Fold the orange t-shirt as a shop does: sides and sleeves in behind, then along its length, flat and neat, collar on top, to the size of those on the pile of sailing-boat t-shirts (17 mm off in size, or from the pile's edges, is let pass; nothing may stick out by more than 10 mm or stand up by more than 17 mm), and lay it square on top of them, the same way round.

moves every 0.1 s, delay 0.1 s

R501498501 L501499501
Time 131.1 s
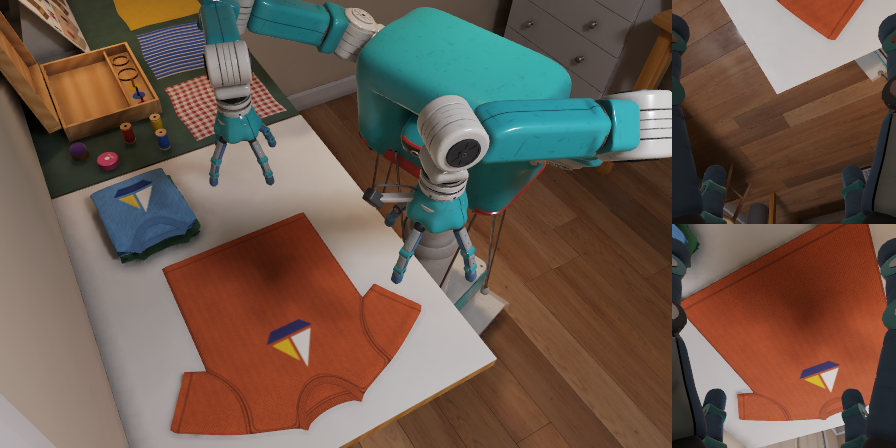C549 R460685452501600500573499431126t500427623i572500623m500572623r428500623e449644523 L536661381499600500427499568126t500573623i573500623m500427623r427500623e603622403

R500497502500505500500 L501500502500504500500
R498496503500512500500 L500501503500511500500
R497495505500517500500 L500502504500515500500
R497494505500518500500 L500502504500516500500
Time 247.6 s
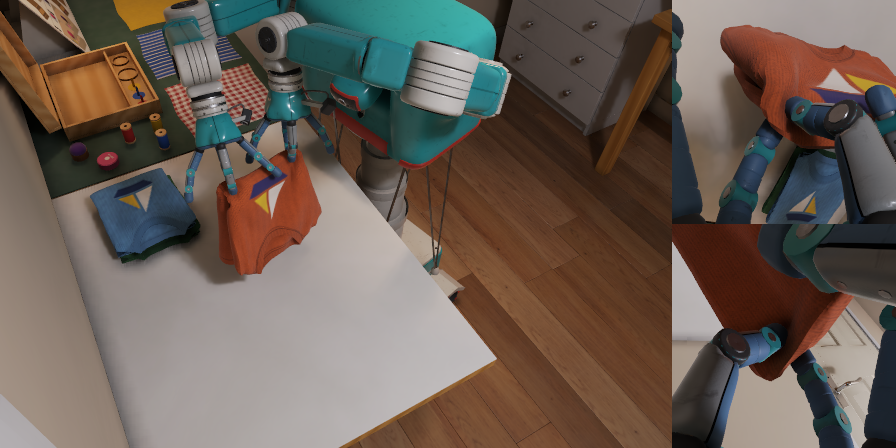C549 R461678428525581447524442422004t500494624i584500618m500511625r425500622e428657525 L484678449503595470526470408003t500509624i575500622m500493623r425500622e539618425

L501498501 B486512584
B489515581
B492516572
B496518557
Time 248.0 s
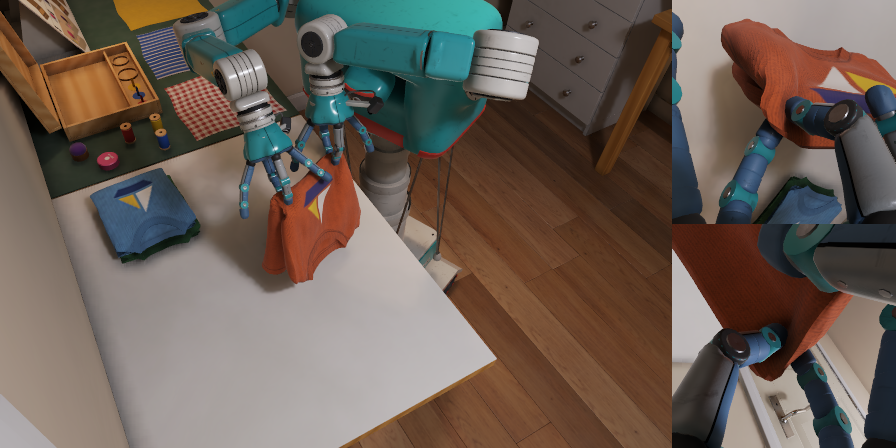C549 R484678422533581452537442428004t500494624i584500618m500511625r425500622e435657512 L503678447508595470541470414003t500509624i575500622m500493623r425500622e562618433

R499499501 L499499501 B500520537
hold
R498500500 L498499500
hold
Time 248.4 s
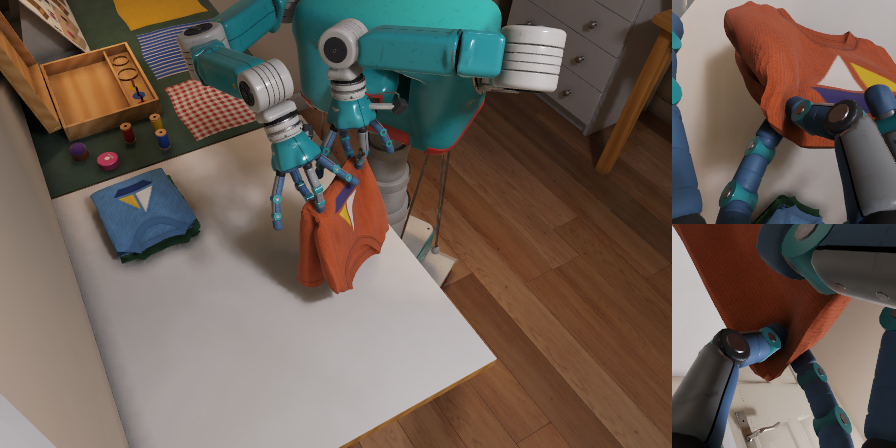C549 R494678418537581455543442431004t500494624i584500618m500511625r425500622e439657502 L511678445510595472549470418003t500509624i575500622m500493623r425500622e574618438

R501497503500500500500
hold
hold
R500498501 L500499501
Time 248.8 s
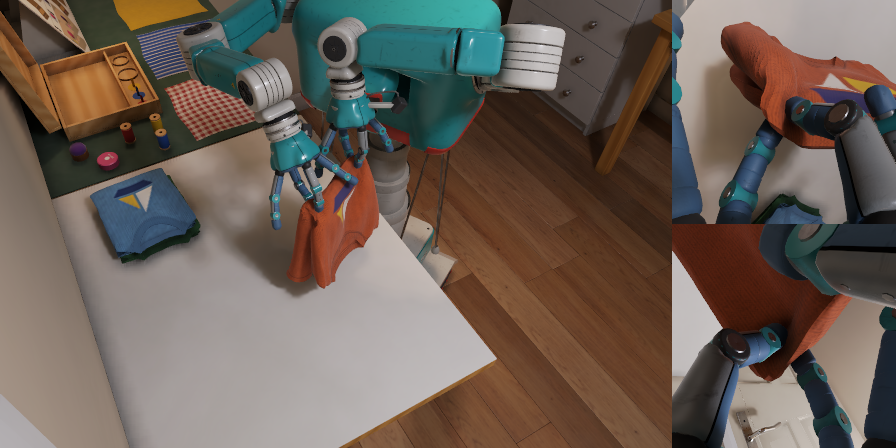C549 R494678419537581455543442431004t500494624i584500618m500511625r425500622e439657502 L511678445510595471549470418003t500509624i575500622m500493623r425500622e573618438

hold
hold
B500500500
hold
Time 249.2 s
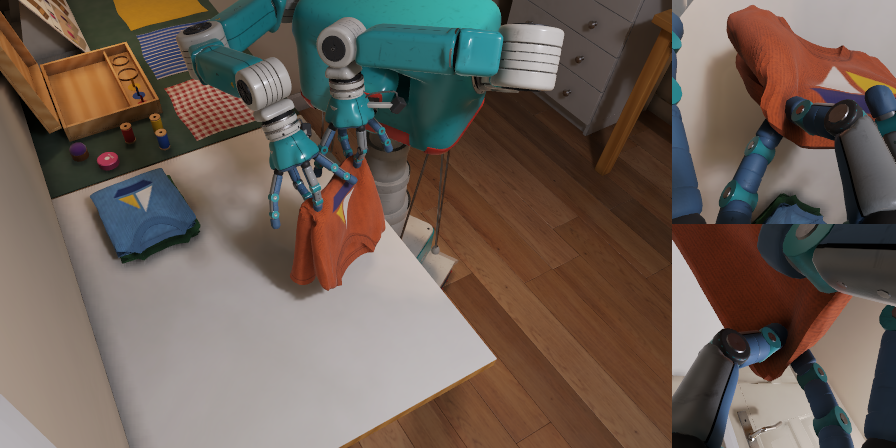C549 R493678419537581455543442431004t500494624i584500618m500511625r425500622e439657503 L511678445510595471548470418003t500509624i575500622m500493623r425500622e573618438

hold
hold
hold
hold
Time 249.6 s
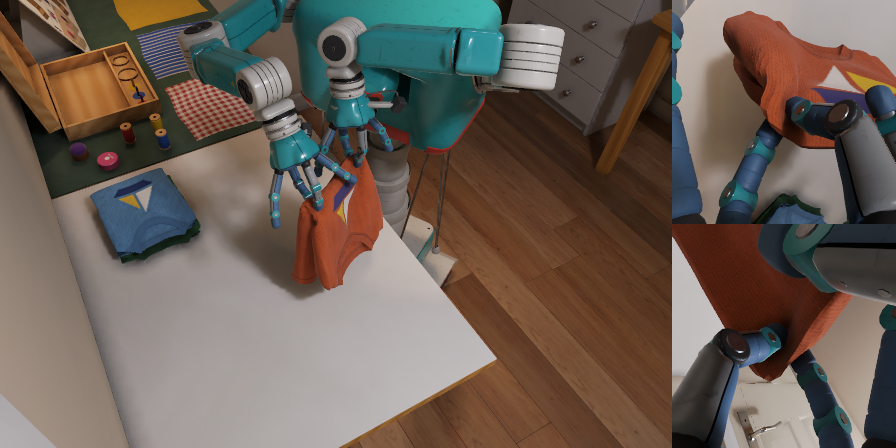C549 R494678419537581455543442431004t500494624i584500618m500511625r425500622e439657503 L511678446510595471549470418003t500509624i575500622m500493623r425500622e573618438

hold
hold
hold
hold
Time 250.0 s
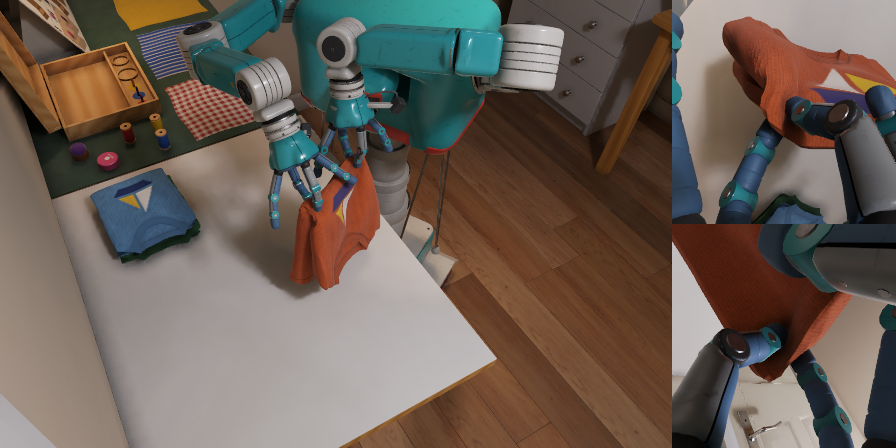C549 R494678419537581455543442431004t500494624i584500618m500511625r425500622e439657503 L511678445510595471549470418003t500509624i575500622m500493623r425500622e573618438

hold
hold
hold
hold
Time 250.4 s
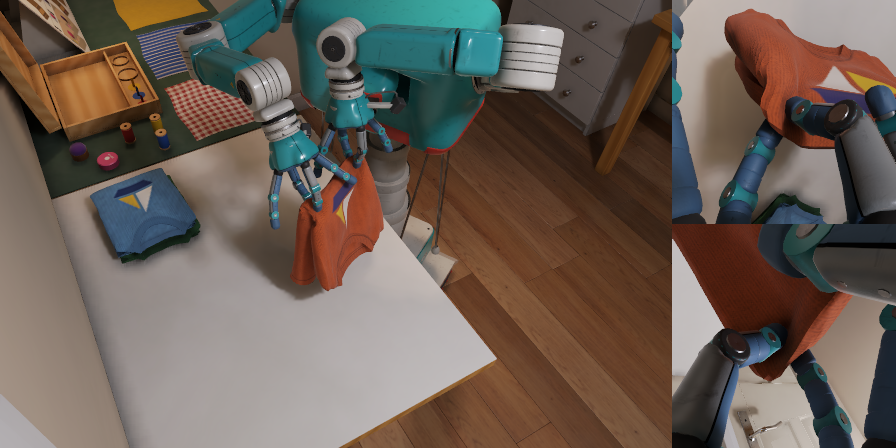C549 R494678419537581455543442431004t500494624i584500618m500511625r425500622e439657503 L511678445510595471549470418003t500509624i575500622m500493623r425500622e573618438

hold
hold
hold
hold
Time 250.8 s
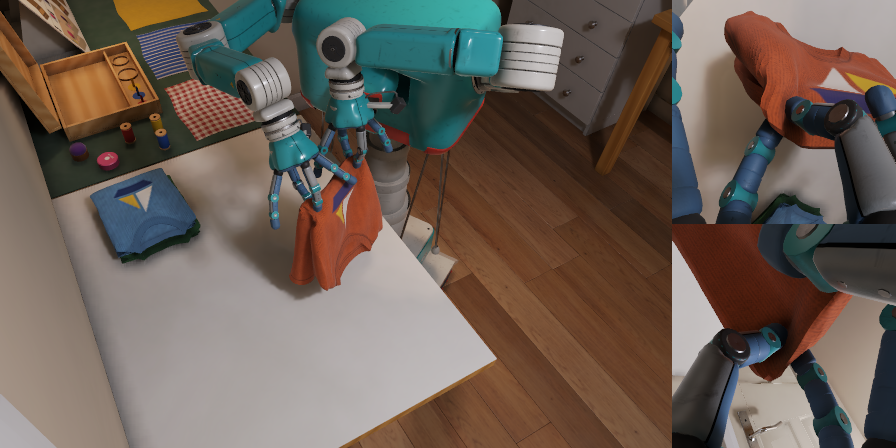C549 R494678419537581455543442431004t500494624i584500618m500511625r425500622e439657503 L511678445510595471549470418003t500509624i575500622m500493623r425500622e573618438

hold
hold
hold
hold
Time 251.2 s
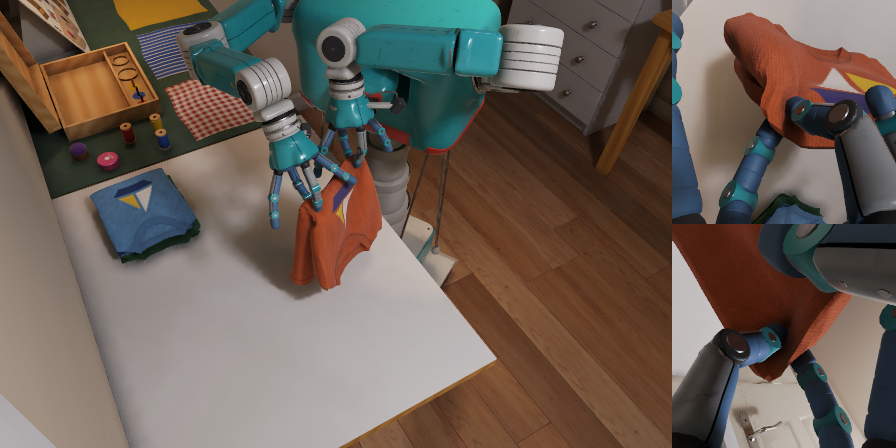C549 R494678419537581455543442431004t500494624i584500618m500511625r425500622e439657503 L511678445510595471549470418003t500509624i575500622m500493623r425500622e573618438

R490500506504504502500 L493501502502503501500
R479502511509507505500 L485503503504507503500
R473503512510509506500 L482504504505509504500
R474503512510509506500 L483503504505508503500
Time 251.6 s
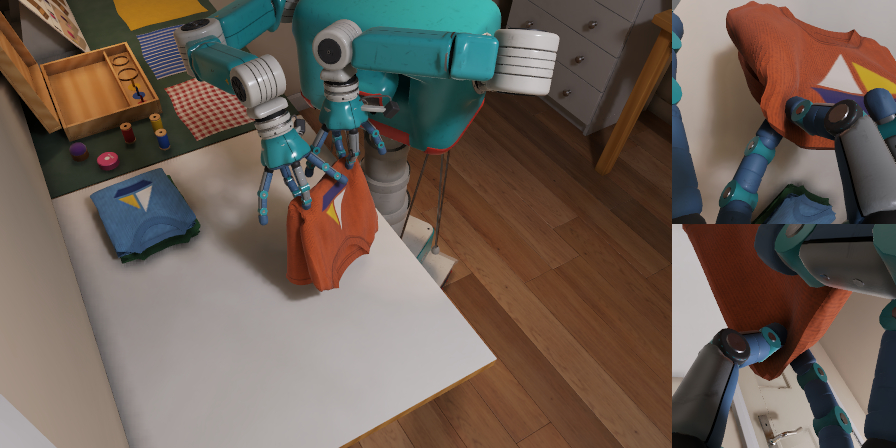C549 R489679421532585459541448425004t500494624i584500618m500511625r425500622e437655503 L508679446507596474545473415003t500509624i575500622m500493624r425500622e571620437

R475503512510509506500 L483503504505508503500
R475503512511509506500 L482504504505509504500
R475503512511509505500 L482504503505509504500
R475503512511509505500 L483504503505508503500
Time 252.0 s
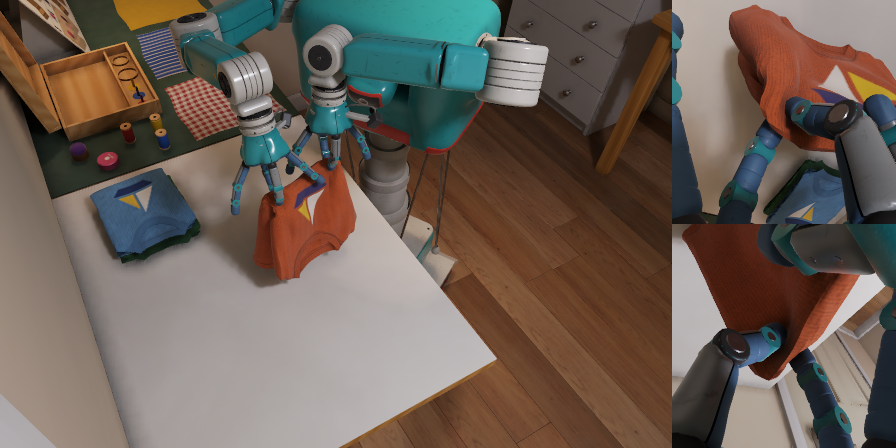C549 R476681427518594471533466412004t500493624i584500618m500511624r425500622e435653505 L498681447498598482533483407003t500509624i575500622m500493624r425500622e568623436

R474503513510509506500 L482504504505508503500
R475503512510509506500 L482503504505508504500
R476503512510508506500 L483503503505508504500
R477503511510508505500 L485503502505508503500
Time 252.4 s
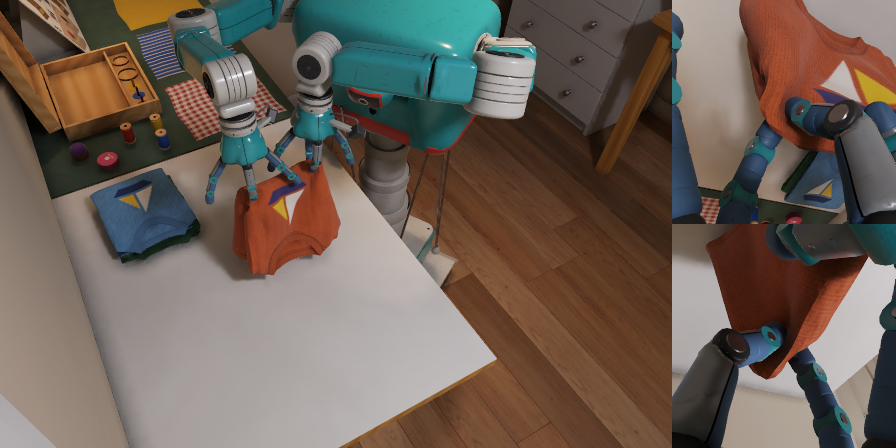C549 R464684432507598484523483404004t500493624i584500618m500511624r425500622e434651506 L490684449492599490522492403003t500509623i575500622m500493624r425500622e564628435

R485501507506505503500 L490502503503505502500
R495500503502502502500 L497500502501502501500
hold
hold
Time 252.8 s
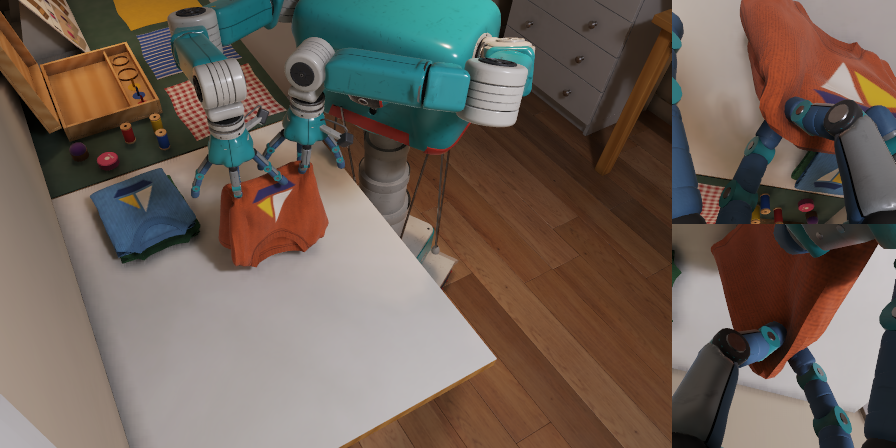C549 R459685435502600491517491402004t500493624i584500618m500510624r425500622e434650506 L487685449489599494516496401003t500509623i575500622m500493624r425500622e562631434

hold
hold
hold
R501498501
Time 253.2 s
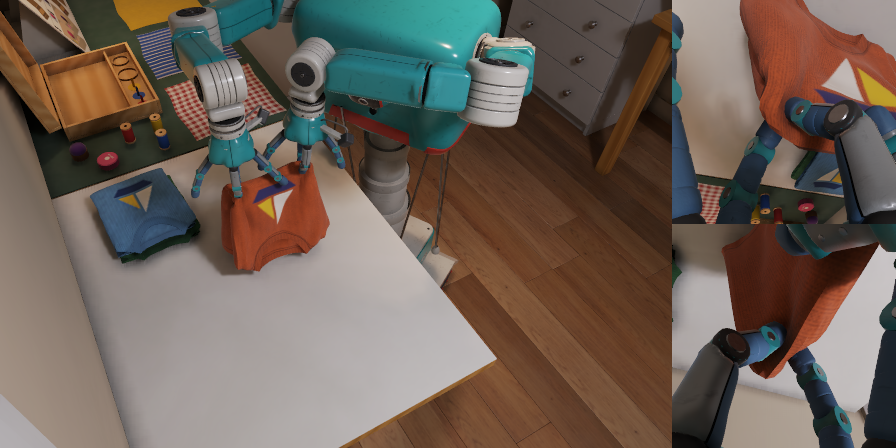C549 R459685435502600491517491402004t500493624i584500618m500510624r425500622e435650506 L487685449489599494516496401003t500509623i575500622m500493624r425500622e562631434

hold
hold
hold
hold
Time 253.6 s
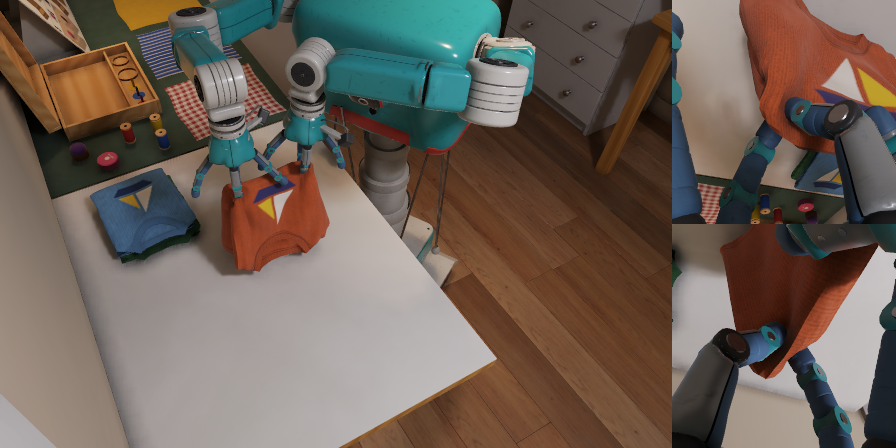C549 R459685435502600491517491402004t500493624i584500618m500510624r425500622e435650506 L487685449489599494516496401003t500509623i575500622m500493624r425500622e562631434

hold
hold
hold
hold
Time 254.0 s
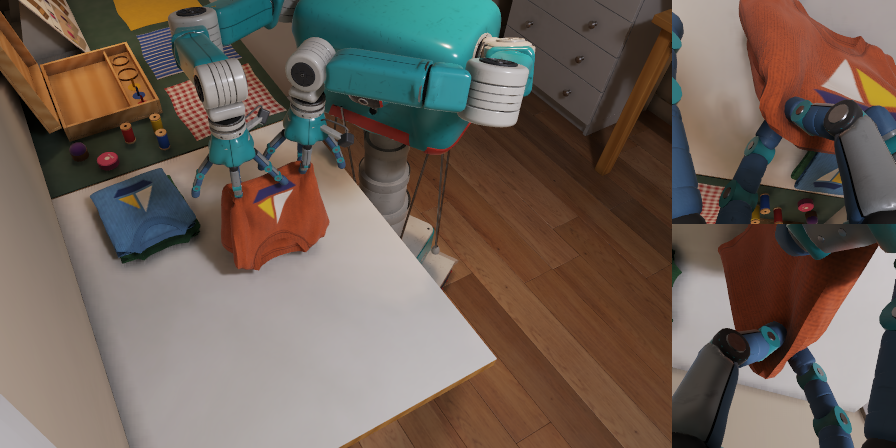C549 R459685435502600491517491402004t500493624i584500618m500510624r425500622e435650506 L487685449489599494516496401003t500509623i575500622m500493624r425500622e562631434

hold
hold
hold
hold
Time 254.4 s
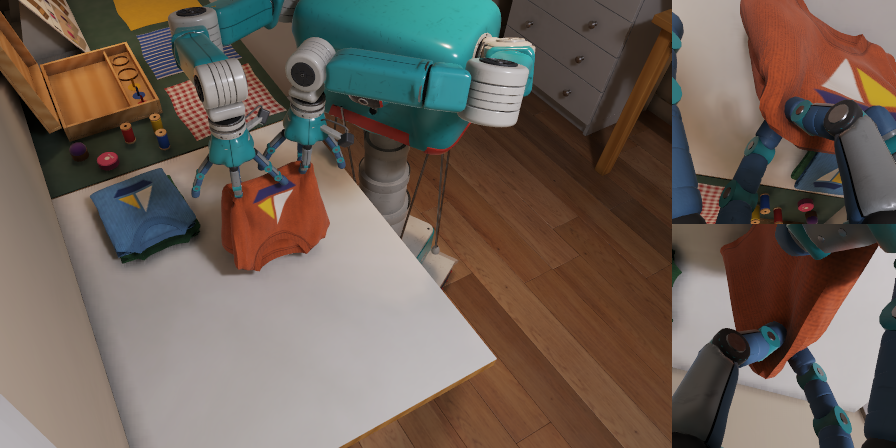C549 R459685435502600491517491402004t500493624i584500618m500510624r425500622e435650506 L487685449489599494516496401003t500509623i575500622m500493624r425500622e562631434

hold
hold
hold
hold
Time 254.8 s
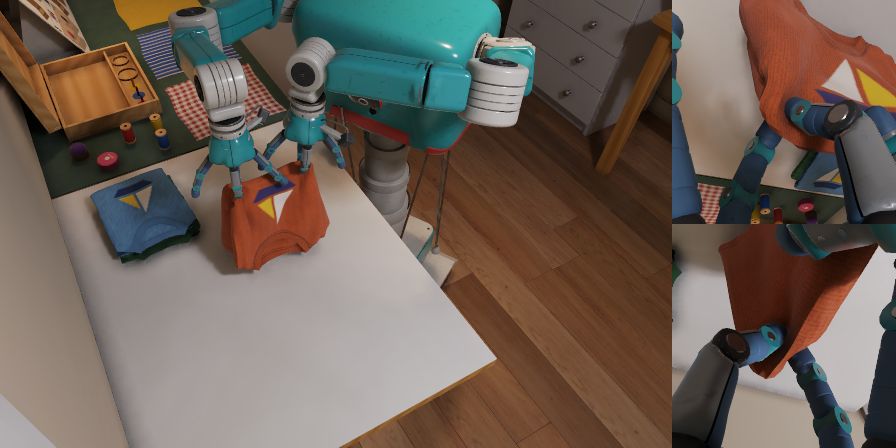C549 R459685435502600491517491402004t500493624i584500618m500510624r425500622e435650506 L487685449489599494516496401003t500509623i575500622m500493624r425500622e562631434

R501509499502499500500 L501509499500499500500
R502518497504498500500e508506494 L502518498500498500500
R504519495 L503518496
R504511494501500500500 L504512495
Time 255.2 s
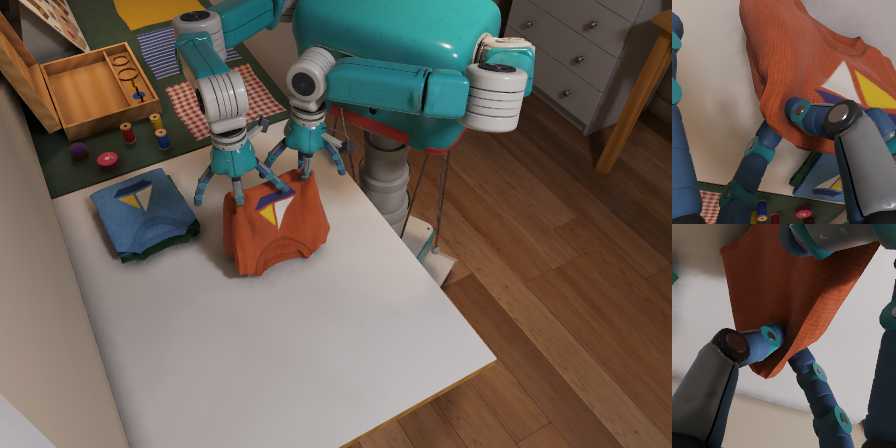C549 R459690434502600495519495402004t500493624i584500618m500510624r425500622e436652505 L487690448489599494518496402003t500509623i575500622m500493624r425500622e562633433

R504509495 L504509495
R503509495 L504509495
R502512497 L502512497
R501514500 L501514500
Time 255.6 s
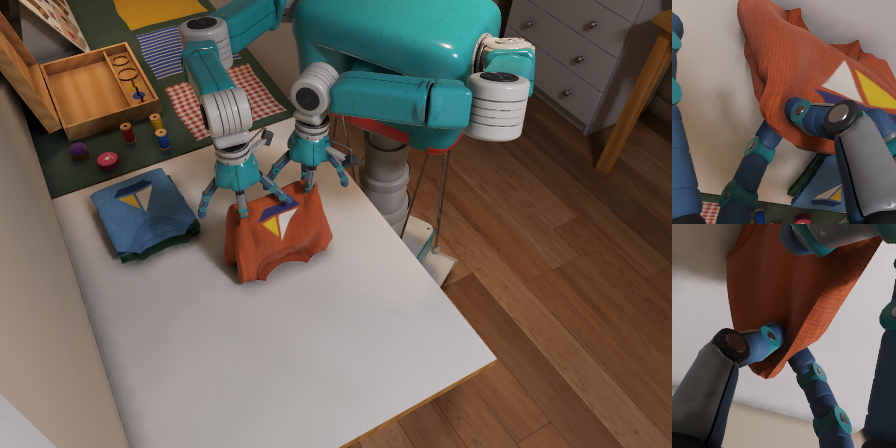C549 R461695431503600495519495402004t500493624i584500618m500510624r425500622e439654503 L489695446489599494518496402003t500509623i575500622m500493624r425500622e564635431

R501515501 L500516501
R500514501 L500514501
R501509501 L501508501
L501502501
